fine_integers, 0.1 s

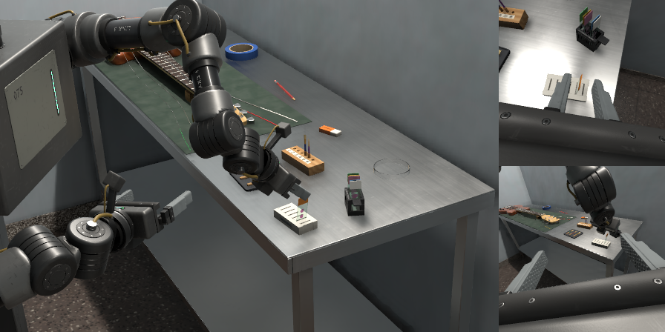R 428 -180 258, 20 97 -11, 97 -19 15, 110. L 618 150 107, 42 58 -70, 69 -70 -17, 32. Camera 900 -1366 959, -22 86 -46, 97 22 -5
42824,-18000,25766,-13787,-13063,-14004,11000,61822,15019,10685,-23915,-8901,-8965,3203

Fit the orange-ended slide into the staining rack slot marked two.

42864,-17954,25764,-13790,-13068,-14000,11000,62464,15881,9771,-23923,-8905,-8969,2121
